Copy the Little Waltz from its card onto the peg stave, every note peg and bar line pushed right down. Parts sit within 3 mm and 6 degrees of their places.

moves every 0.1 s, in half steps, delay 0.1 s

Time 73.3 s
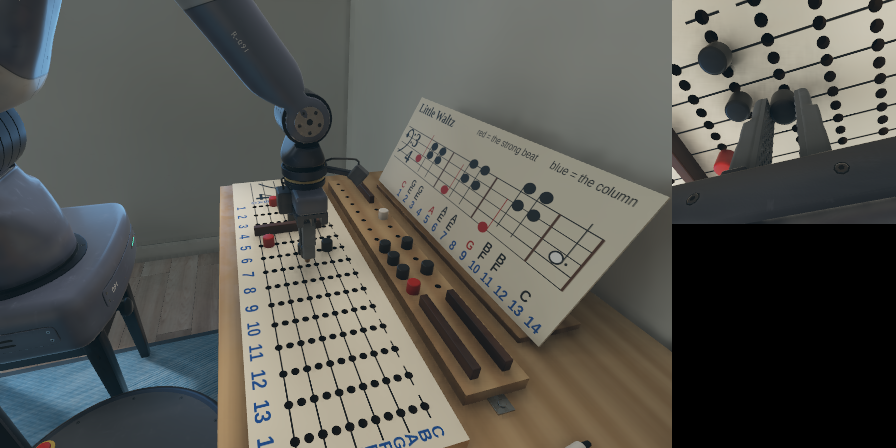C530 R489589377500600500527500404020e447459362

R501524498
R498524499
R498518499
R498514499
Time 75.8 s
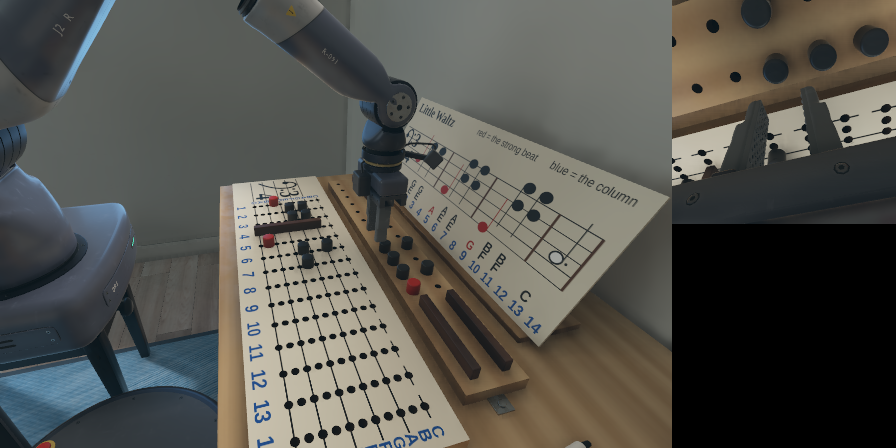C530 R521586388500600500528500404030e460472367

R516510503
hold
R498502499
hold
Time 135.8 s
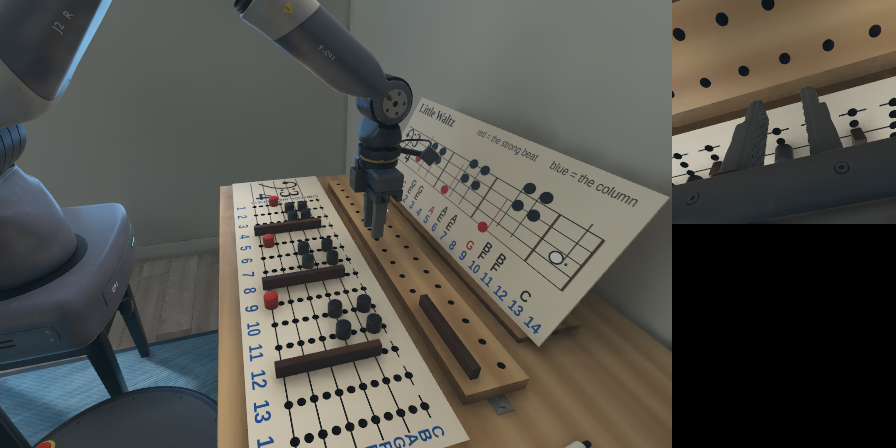C530 R519585393500600500527500404030e459471368

R530502603
R528504593
R524508579
R517512560
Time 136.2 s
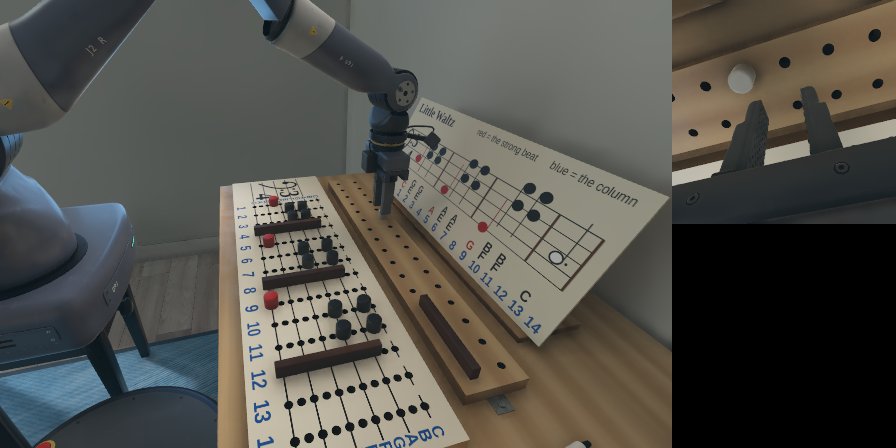C530 R525585414500600500527500404030e462481379

R510516535
R504510517
hold
hold
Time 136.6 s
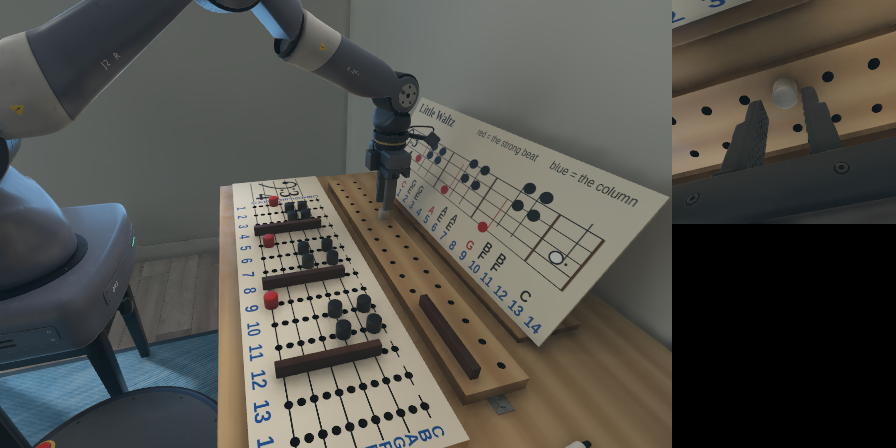C530 R527588422500600500527500404030e464488385

hold
hold
R500518497
R500534497
R498534499
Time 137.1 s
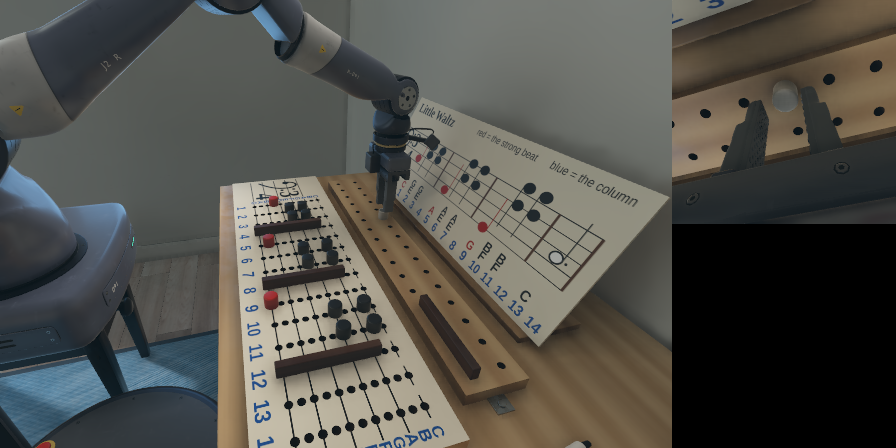C530 R527590421500600500527500404030e464489385

R498520499
hold
hold
R498500499500500500470
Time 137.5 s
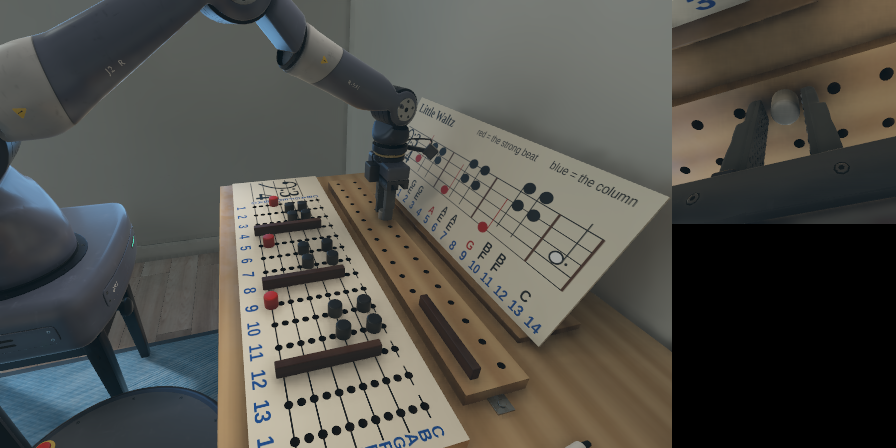C530 R527594422500600500527500404030e465491385

hold
hold
R498502499
hold
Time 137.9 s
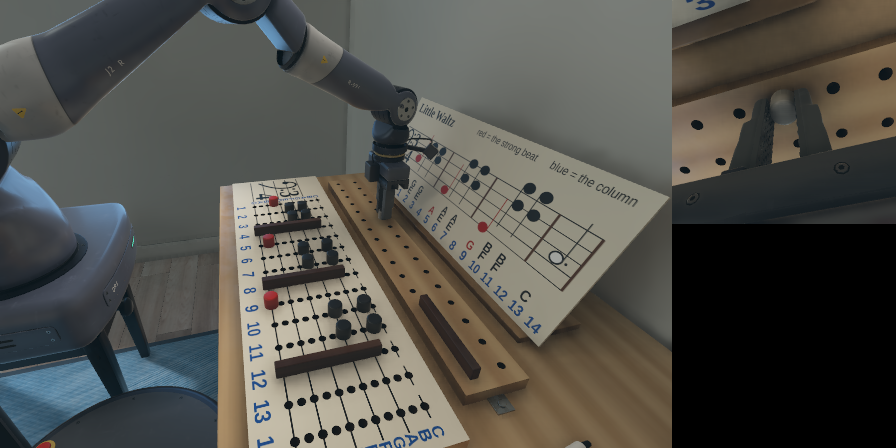C530 R527594421500600500527500404020e465491385

hold
R498484499
R500466497
R497454492
R494452482
R487464460
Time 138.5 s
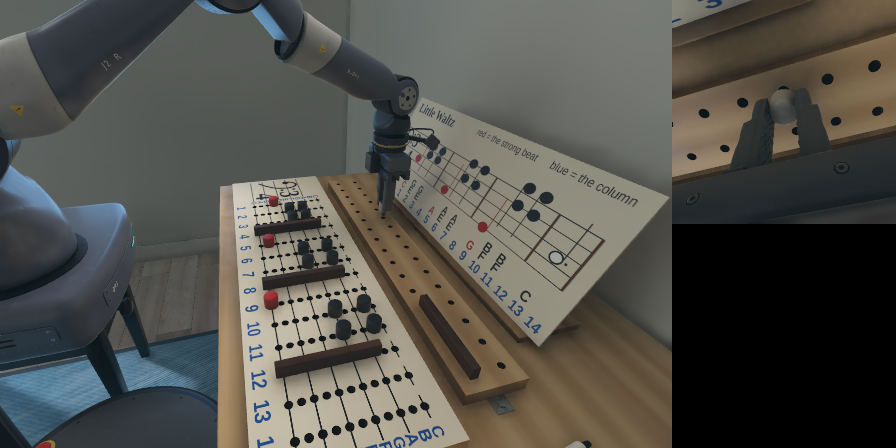C530 R527587421500600500527500404020e463487384

R483478437
R475490415
R473498403
R471500399
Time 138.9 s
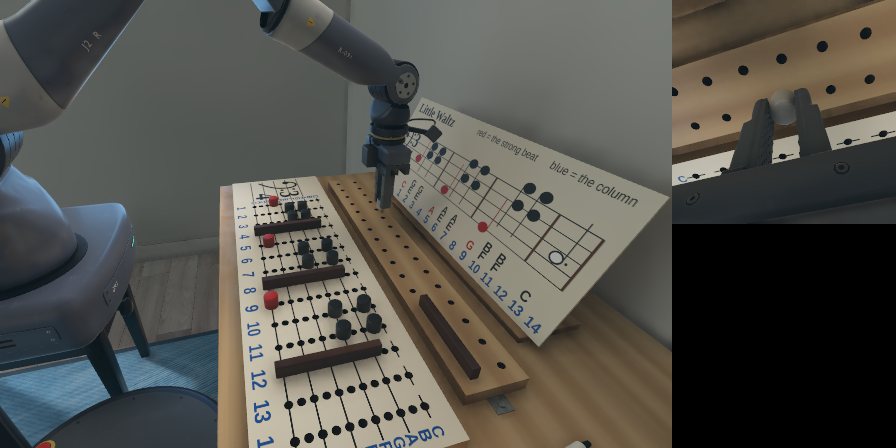C530 R524582408500600500527500404020e460478377

R470500397
R470500400
R470500400
R471502399
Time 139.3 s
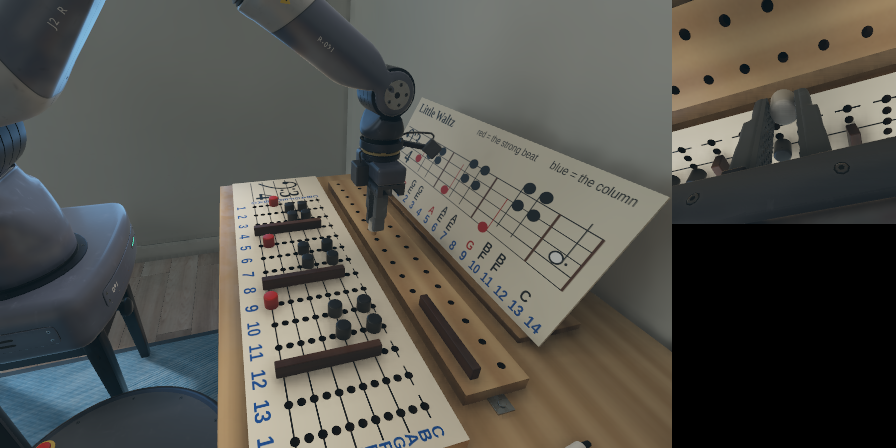C530 R518582386500600501527500404020e457469366

R471502399
R472500401
R470500400
R470502400
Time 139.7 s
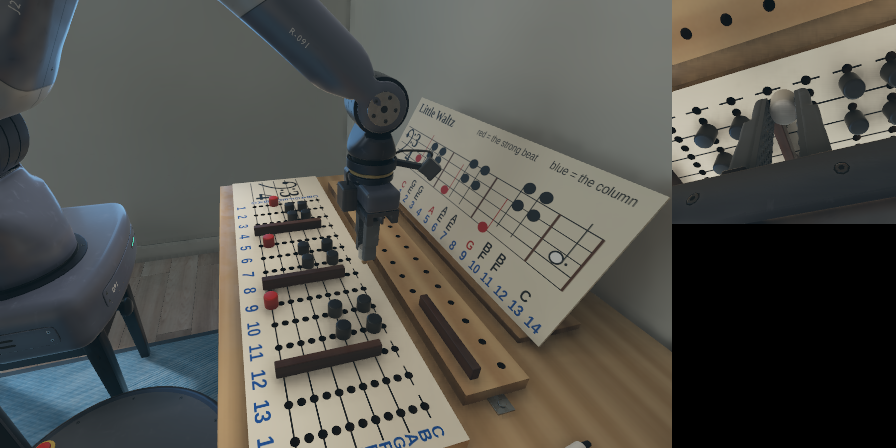C530 R512582364500600501527500404020e455463354

R472502401
R470500400
R471500399
R471502399
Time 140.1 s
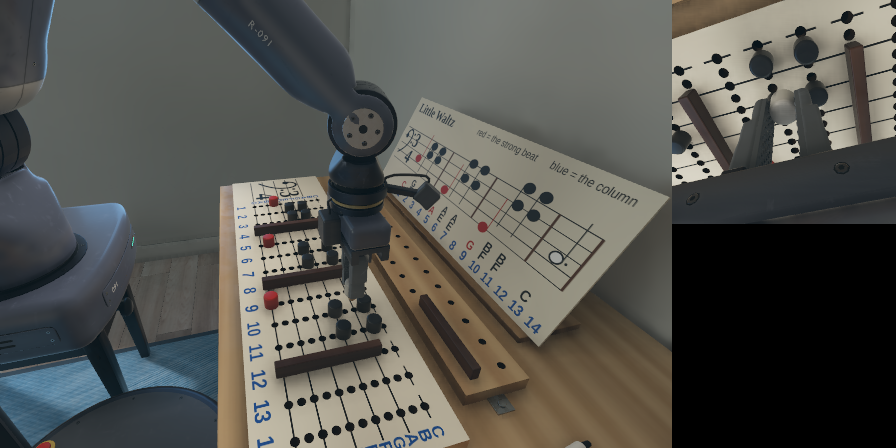C530 R506582342500600500527500404020e452460343

R472502404
R475506412
R481516428
R485530453
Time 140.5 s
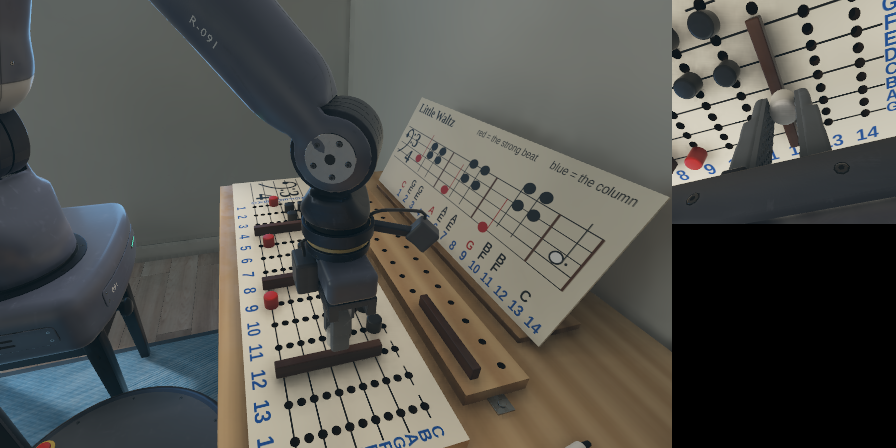C530 R501582321501600500527500404020e449459332

R491538474
R496528489
R498512496
hold
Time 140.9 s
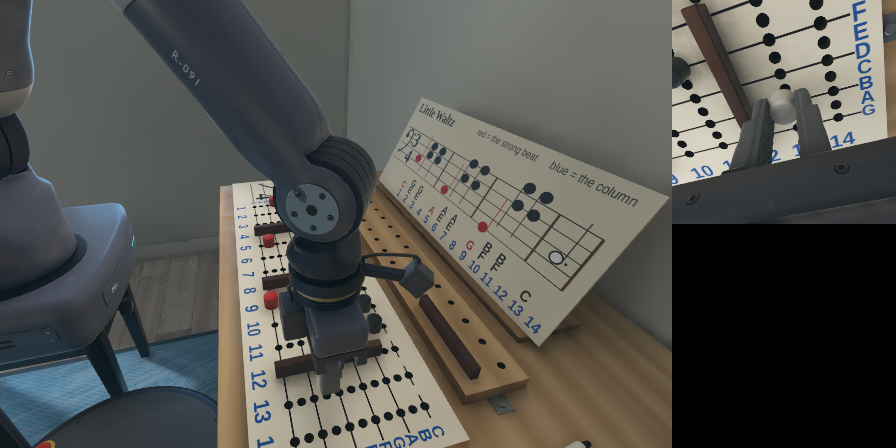C530 R499588314500600500527500404020e452462327

hold
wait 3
R500500503
hold
hold
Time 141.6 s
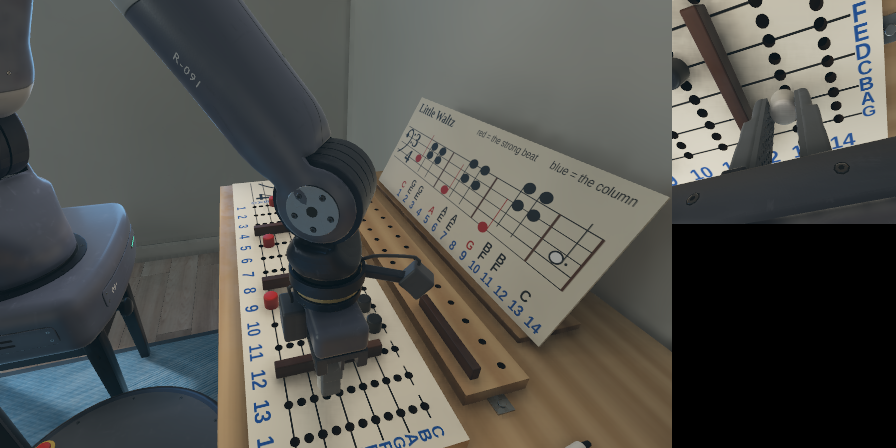C530 R499588314500600500527500404020e452462327

hold
R498512499
R498522499
R500524500
R500522500
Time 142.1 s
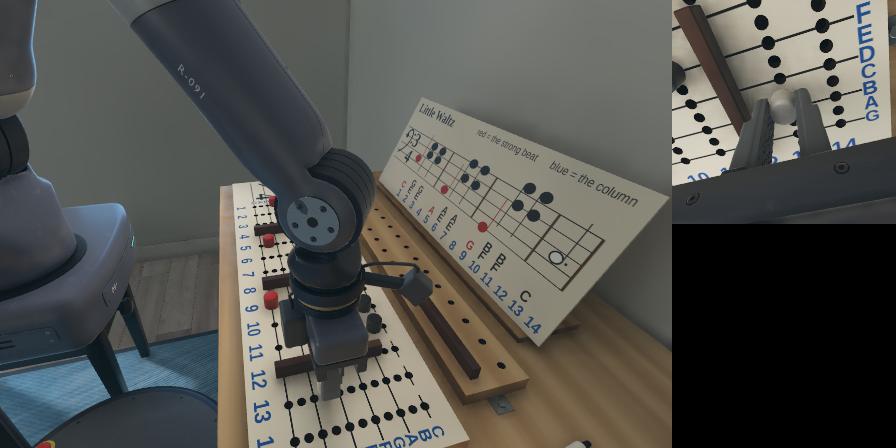C530 R499591314500600500527500404020e453463327

R500520500
R500514500
R500508500
hold
hold
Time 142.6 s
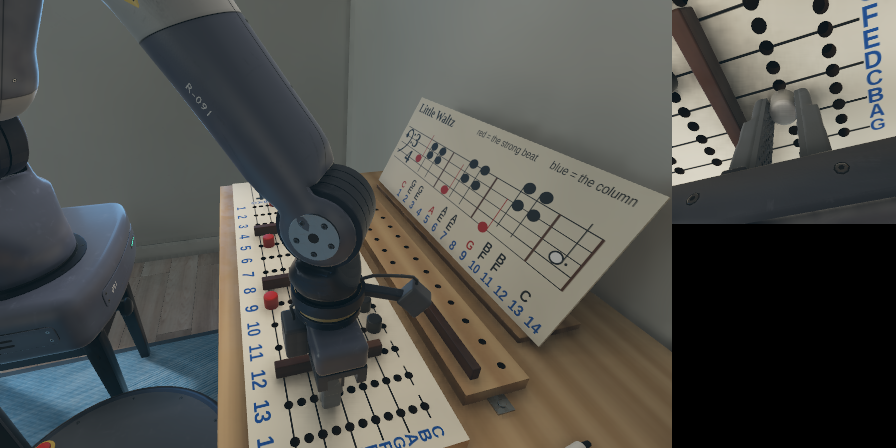C530 R499594314500600500527500404020e455465326

R500506500500500500510
hold
hold
hold
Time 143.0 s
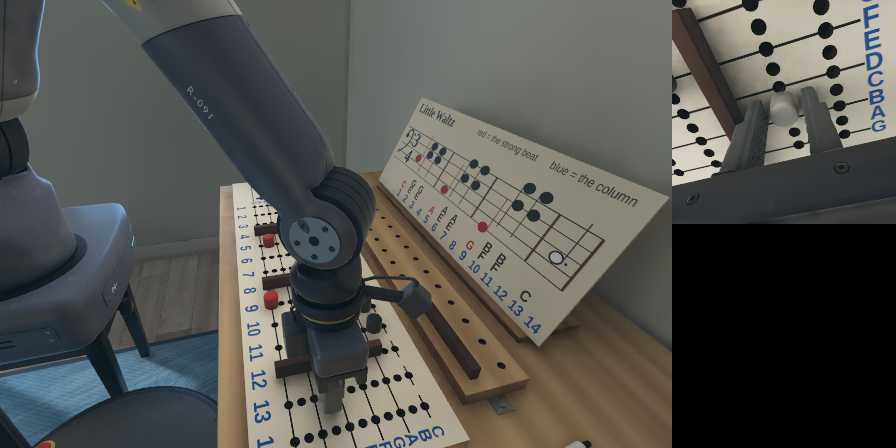C530 R499595314500600500527500404030e456466326

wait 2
R497484500
R499468502
R505464504500508500500
R512468508500516500500
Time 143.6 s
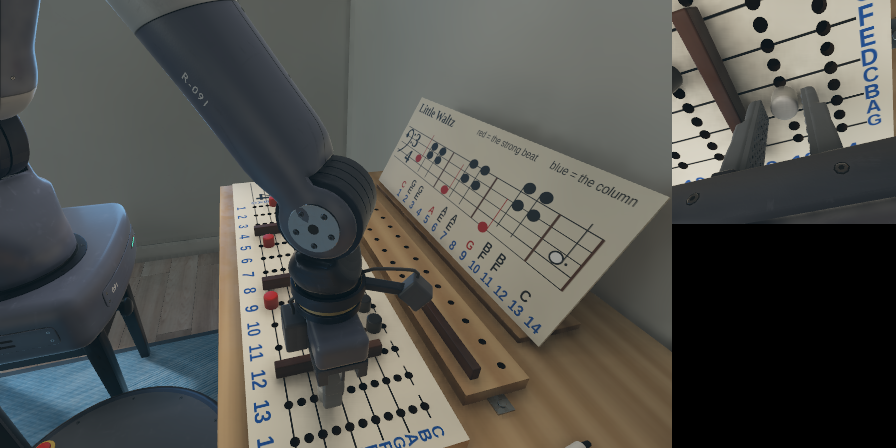C530 R499591314500600500527500404030e454464327

R521478510500526500500
R529486515500534500500
R532494517500536500500
R534500519500536500500
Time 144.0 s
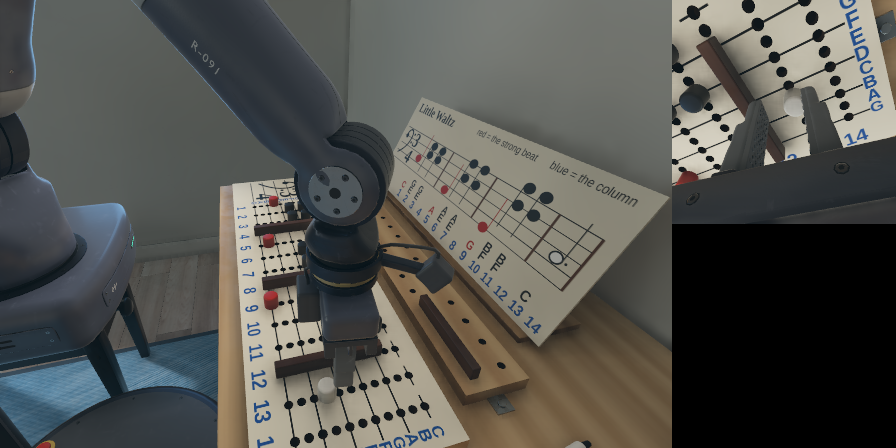C530 R503585316500600500508500400030e452462329

R534502519500538500500
R534502519500538500500
R534502519500536500500
R534502519500536500500
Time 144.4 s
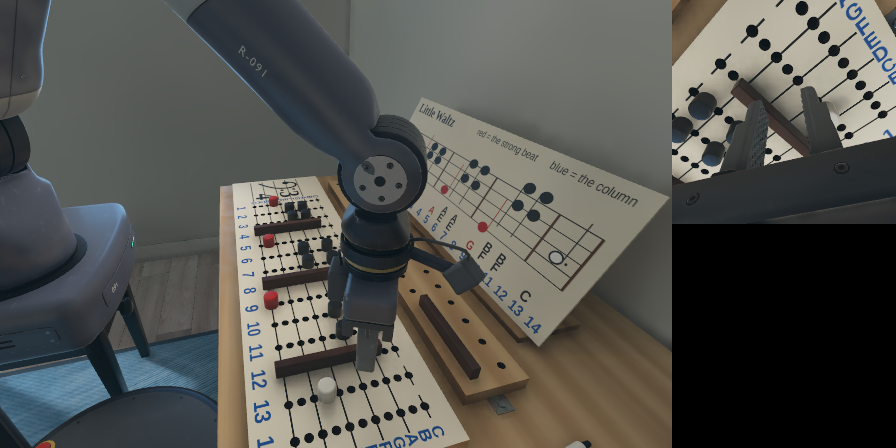C530 R511585321500600500480500402030e456465332

R534502519500538500500
R534502519501538498500
R534500519500536497500
R535500520498536499500
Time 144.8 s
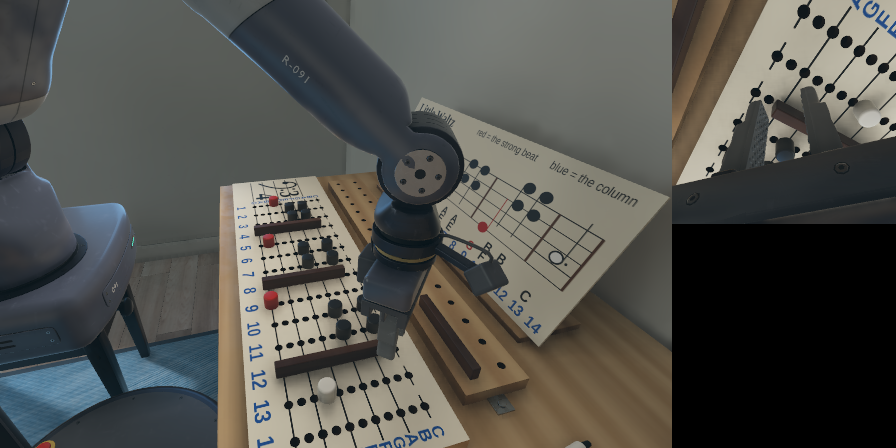C530 R519585325500600500453500412030e460468334

R535502520500538500500
R534502519500538500500
R534500519500538500500
R532502517500536500500
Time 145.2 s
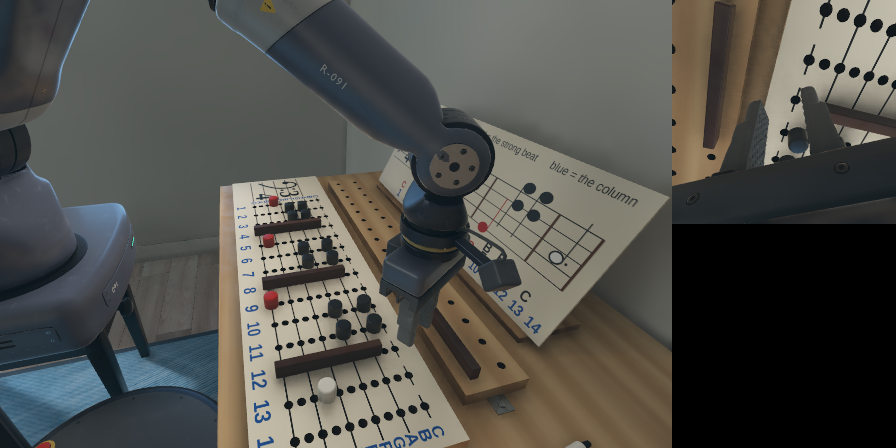C530 R527585329500600500430500428030e464472336

R534502519501536498500
R533502520500538497500
R530504518498538499500
R527508515500536500500
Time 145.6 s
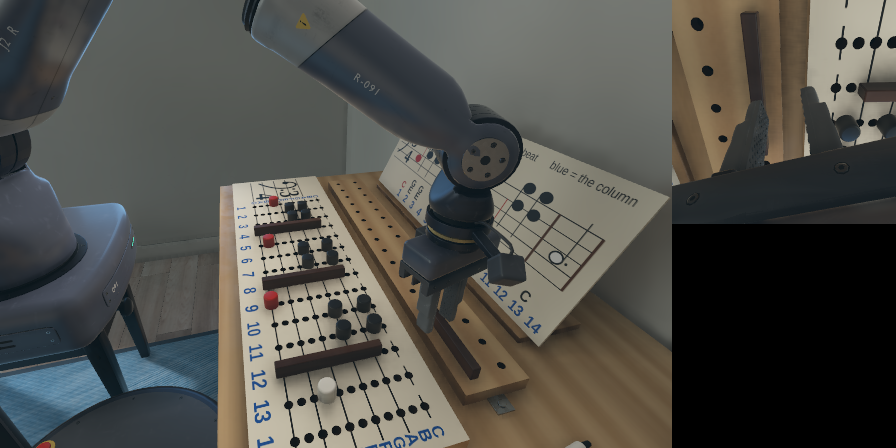C530 R534585334500600500413500451030e467477339

R521512510500530500500
R512516508500520500500
R505512504501510498500
hold
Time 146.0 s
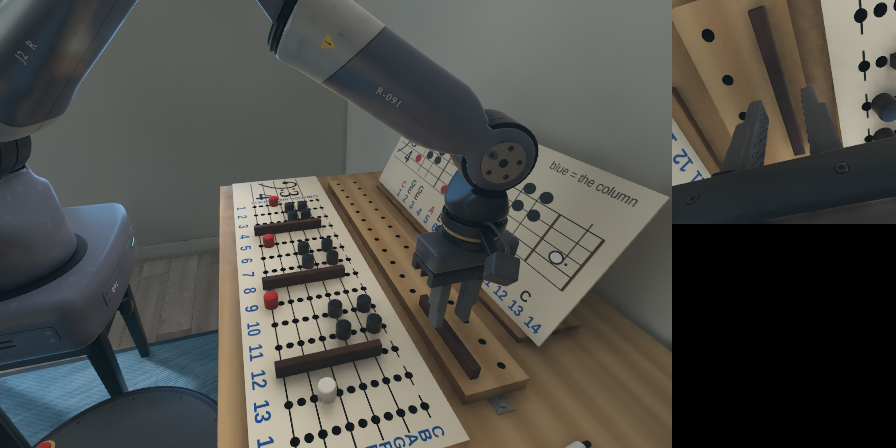C530 R539587336499600500404499471030e471481340

hold
R498500499
hold
hold
R498518499
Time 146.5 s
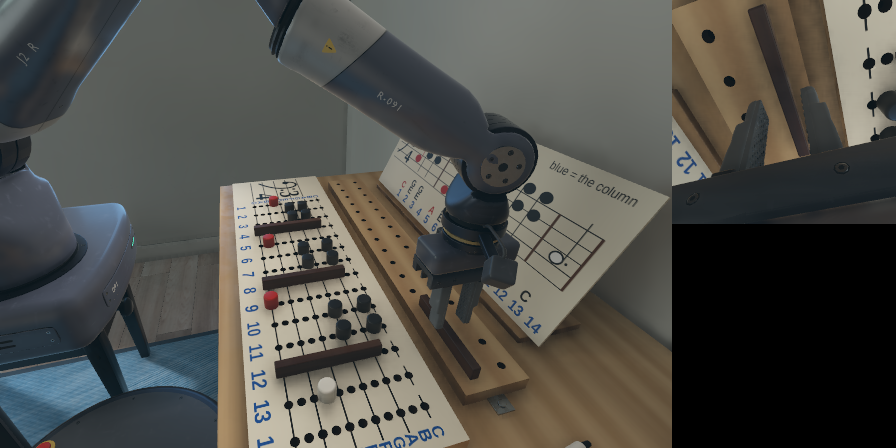C530 R539588337500600500404500473030e471481340

R498534499
R498532499
R500520500
hold
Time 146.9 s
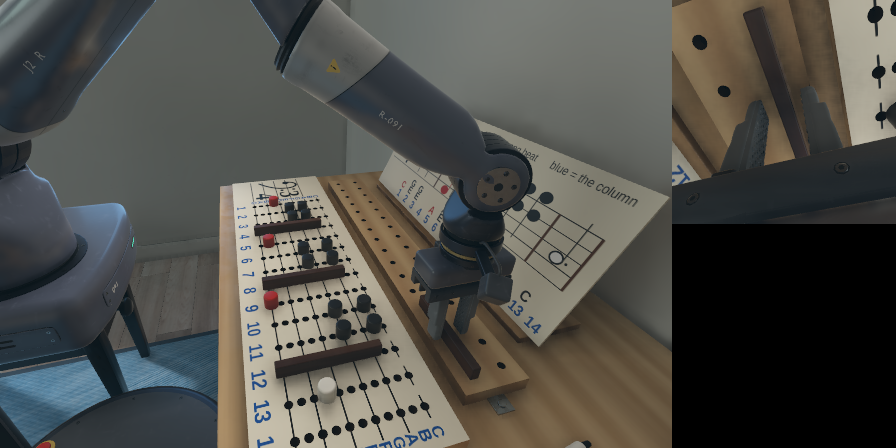C530 R539593336500600500404500473030e472484340

hold
R498500499500500500470
hold
hold
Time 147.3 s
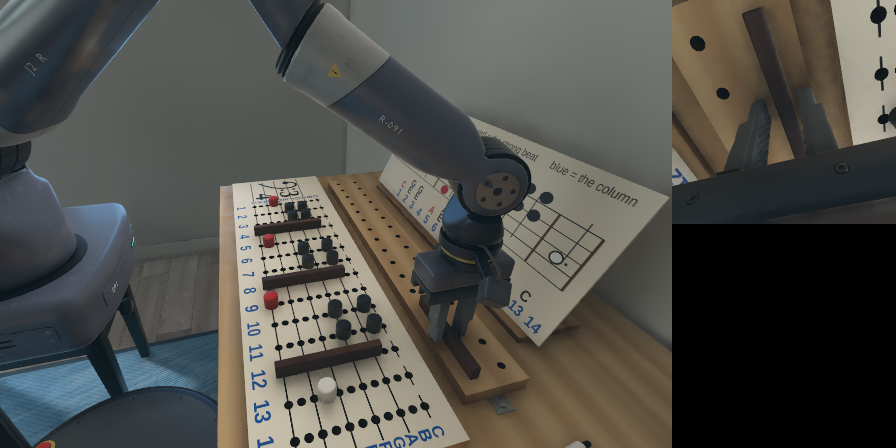C530 R540594336500600500404500473021e473485340

hold
hold
hold
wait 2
R500484500
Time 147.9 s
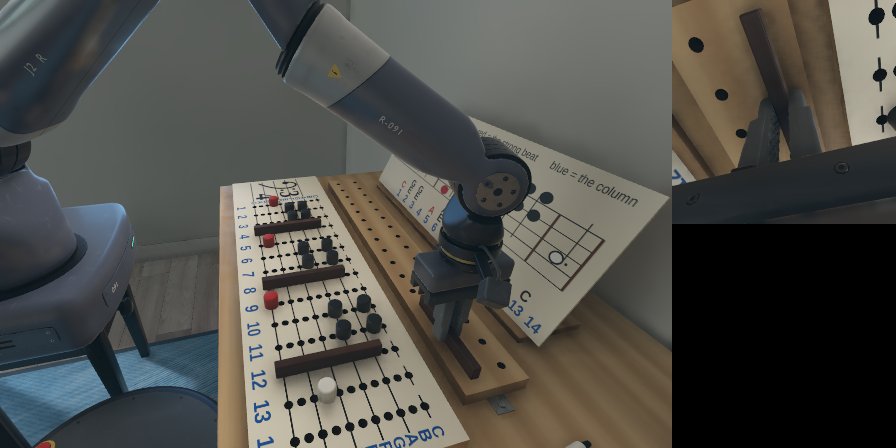C530 R539594336500600500404500473011e473485340

R500466500
R498454499498492499500
R493454496500484500500
R485462490500474500500
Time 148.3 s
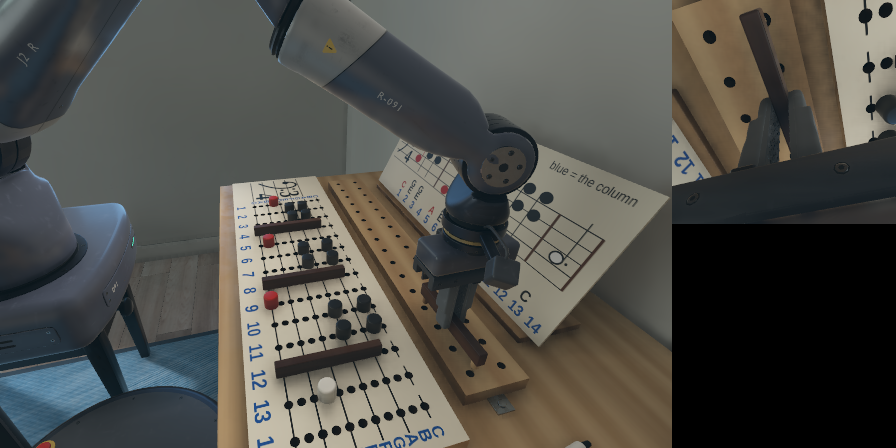C530 R539587336500600500405500469011e471481340

R479478482500466500500
R471492475500462500500
R468498473500464500500
R465500470500464500500
